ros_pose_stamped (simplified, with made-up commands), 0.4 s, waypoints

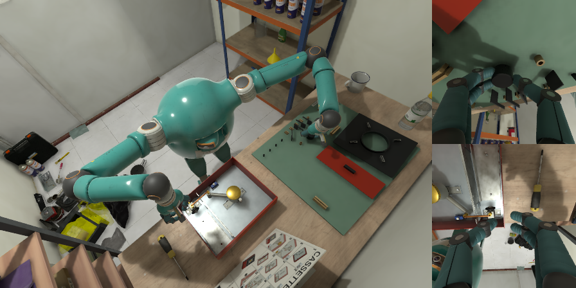R 408 -276 198, 0 -1 -100, 18 -98 1, 22, tips 0 -20 146, 12 19 147, -12 19 146. L 360 422 33, -32 15 -94, -44 -90 0, 28, tips 0 21 144, 12 -23 146, -12 -24 146. Base. Camera 727 -192 972, -52 18 -83, 51 85 -13
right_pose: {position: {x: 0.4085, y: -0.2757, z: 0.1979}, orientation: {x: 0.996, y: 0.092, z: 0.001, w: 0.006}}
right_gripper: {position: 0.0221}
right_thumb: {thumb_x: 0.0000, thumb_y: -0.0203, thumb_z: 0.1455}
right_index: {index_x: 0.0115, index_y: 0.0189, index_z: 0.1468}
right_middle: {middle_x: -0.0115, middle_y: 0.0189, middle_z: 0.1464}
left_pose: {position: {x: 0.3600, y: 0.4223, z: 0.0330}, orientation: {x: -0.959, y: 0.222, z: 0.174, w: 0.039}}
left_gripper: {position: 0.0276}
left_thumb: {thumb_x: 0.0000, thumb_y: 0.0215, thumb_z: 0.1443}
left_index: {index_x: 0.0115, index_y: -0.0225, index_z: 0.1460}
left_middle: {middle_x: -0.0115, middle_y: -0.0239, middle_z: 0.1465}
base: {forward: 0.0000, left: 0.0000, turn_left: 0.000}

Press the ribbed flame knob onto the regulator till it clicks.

right_pose: {position: {x: 0.4085, y: -0.2756, z: 0.1979}, orientation: {x: 0.996, y: 0.092, z: 0.001, w: 0.006}}
right_gripper: {position: 0.0223}
right_thumb: {thumb_x: 0.0000, thumb_y: -0.0206, thumb_z: 0.1456}
right_index: {index_x: 0.0115, index_y: 0.0193, index_z: 0.1469}
right_middle: {middle_x: -0.0115, middle_y: 0.0193, middle_z: 0.1465}
left_pose: {position: {x: 0.3610, y: 0.4225, z: 0.0918}, orientation: {x: -0.959, y: 0.222, z: 0.174, w: 0.039}}
left_gripper: {position: 0.0127}
left_thumb: {thumb_x: 0.0000, thumb_y: -0.0155, thumb_z: 0.1233}
left_index: {index_x: 0.0115, index_y: 0.0079, index_z: 0.1323}
left_middle: {middle_x: -0.0115, middle_y: 0.0101, middle_z: 0.1315}
base: {forward: 0.0000, left: -0.0001, turn_left: 0.000}
